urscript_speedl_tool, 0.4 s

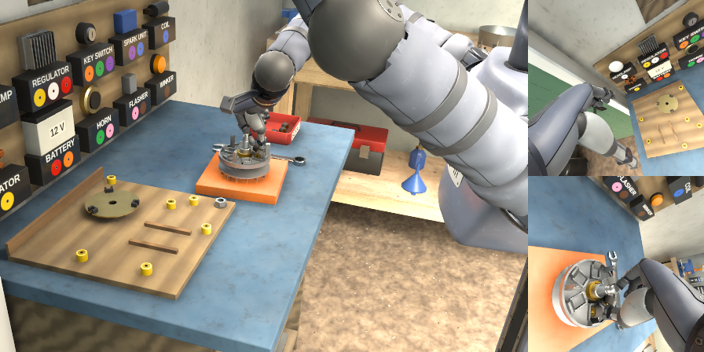R 10 480 1077, 25 95 18, -60 0 80, 11, tips 15 29 124, 15 65 126, 6 44 74, -10 40 66, -22 39 59. L -118 126 788, 0 100 0, 100 0 -8, 96, tips 15 12 123, 21 -106 124, 4 -106 125, -13 -107 122, -28 -104 102. Base. Camera 570, 3 46 89, 100 -6 0

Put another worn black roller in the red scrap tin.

speedl(in_tool([0.003, -0.002, 0.018, 0.00, 0.00, 0.01]), a=5) # right
rq_move(252) # right
set_thumb([0.000, 0.012, 0.000]) # right
set_index([0.001, -0.012, -0.002]) # right
set_middle([0.000, 0.000, 0.000]) # right
set_ring([0.000, 0.000, 0.000]) # right
set_little([0.000, 0.000, 0.000]) # right
speedl(in_tool([0.000, 0.000, 0.000, 0.00, 0.00, 0.00]), a=5) # left
rq_move(0) # left
set_thumb([0.000, 0.000, 0.000]) # left
set_index([0.000, 0.000, 0.000]) # left
set_middle([0.000, 0.000, 0.000]) # left
set_ring([0.000, 0.000, 0.000]) # left
set_little([0.000, 0.000, 0.000]) # left
set_base([0.000, 0.000, 0.000])
